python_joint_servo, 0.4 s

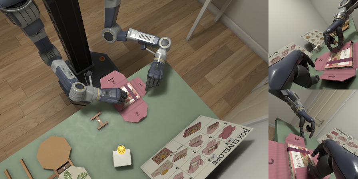R joints -12 7 11 94 56 -62 -64, 493 -23 36, 29 41 -86, 50 71 51, 15, tips 14 26 123, 15 68 125, 6 44 75, -10 41 66, -21 39 59. L joints -30 24 62 85 50 -89 -83, 526 118 53, 33 -47 -82, -47 67 -57, 15, tips 14 -26 125, 15 -68 125, 6 -43 74, -10 -40 66, -22 -39 60. Torso joints 561. Base. Camera 753 -239 985, -25 29 -92, 60 80 8
right.servo_j([-0.207, 0.125, 0.187, 1.632, 0.979, -1.087, -1.114])
right.gripper.move(0.015)
right.move_thumb(0.014, 0.026, 0.123)
right.move_index(0.015, 0.068, 0.125)
right.move_middle(0.006, 0.044, 0.075)
right.move_ring(-0.010, 0.041, 0.066)
right.move_little(-0.021, 0.039, 0.059)
left.servo_j([-0.530, 0.426, 1.082, 1.486, 0.877, -1.562, -1.444])
left.gripper.move(0.015)
left.move_thumb(0.014, -0.026, 0.125)
left.move_index(0.015, -0.068, 0.125)
left.move_middle(0.006, -0.043, 0.074)
left.move_ring(-0.010, -0.040, 0.066)
left.move_little(-0.022, -0.039, 0.060)
torso.move(0.561)
base.move(0.000, 0.000, 0.000)

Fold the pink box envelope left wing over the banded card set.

right.servo_j([-0.204, 0.121, 0.190, 1.605, 0.989, -1.079, -1.144])
right.gripper.move(0.038)
right.move_thumb(0.009, 0.003, 0.124)
right.move_index(0.015, 0.067, 0.126)
right.move_ring(-0.010, 0.041, 0.065)
left.servo_j([-0.533, 0.426, 1.082, 1.480, 0.879, -1.557, -1.443])
left.gripper.move(0.010)
left.move_thumb(0.020, -0.030, 0.124)
left.move_middle(0.006, -0.044, 0.075)
